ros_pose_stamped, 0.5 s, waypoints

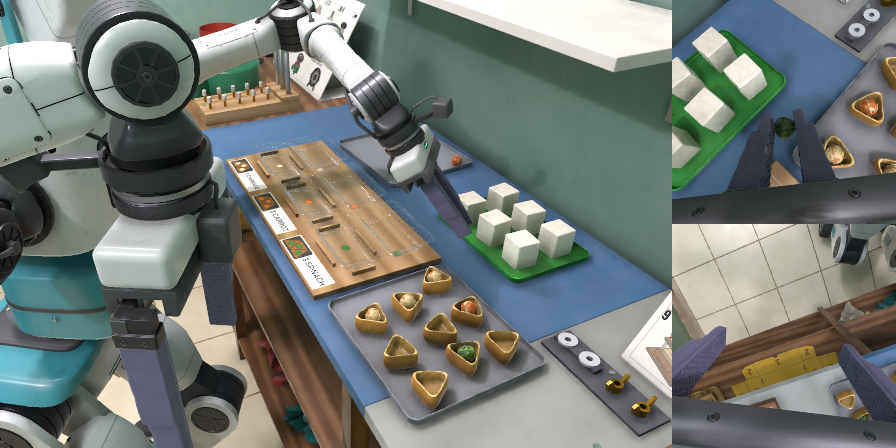R 342 -376 262, 0 0 -100, 0 100 0, 128. L 624 107 102, 59 -11 -80, -18 -98 0, 23. Base. Camera 485 -688 616, -8 83 -55, 100 8 -1
right_pose: {position: {x: 0.3423, y: -0.3756, z: 0.2618}, orientation: {x: 0.001, y: 1.000, z: -0.001, w: 0.000}}
right_gripper: {position: 0.1280}
left_pose: {position: {x: 0.6240, y: 0.1068, z: 0.1023}, orientation: {x: 0.945, y: -0.087, z: 0.314, w: 0.027}}
left_gripper: {position: 0.0226}
base: {forward: 0.0000, left: 0.0000, turn_left: 0.000}

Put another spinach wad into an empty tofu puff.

right_pose: {position: {x: 0.3422, y: -0.3757, z: 0.2616}, orientation: {x: 0.001, y: 1.000, z: 0.000, w: 0.000}}
left_pose: {position: {x: 0.6390, y: -0.0569, z: 0.0850}, orientation: {x: 0.944, y: -0.087, z: 0.315, w: 0.029}}
left_gripper: {position: 0.0222}
